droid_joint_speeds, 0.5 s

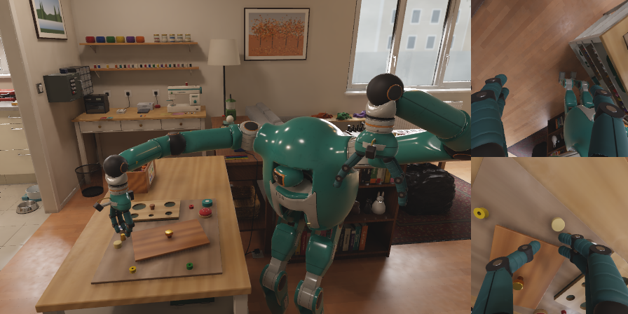R joints 97 62 -64 55 -93 93 -68, 638 -383 75, 1 -2 -100, -13 -99 2, 28, tips 0 -23 145, 12 22 147, -12 22 146. L joints 131 90 -71 99 -63 115 -45, 425 325 335, 0 0 -100, 0 -100 0, 126, tips 0 75 145, 12 -74 147, -12 -74 147. Torso joints 414. Base. Camera 1150 446 662, -77 -54 -34, -57 82 -1

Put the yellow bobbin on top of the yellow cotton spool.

[0.00, 0.00, 0.00, 0.00, 0.00, 0.00, 0.00, 0.78, 0.000, 0.000, 0.000, 0.000, 0.000, 0.000, 0.000, 0.000, 0.000, 0.00, 0.00, 0.00, 0.00, 0.00, 0.00, 0.01, 0.00, 0.000, 0.000, 0.000, 0.000, 0.000, 0.000, 0.000, 0.000, 0.000, 0.000, 0.022, 0.017, 0.350]
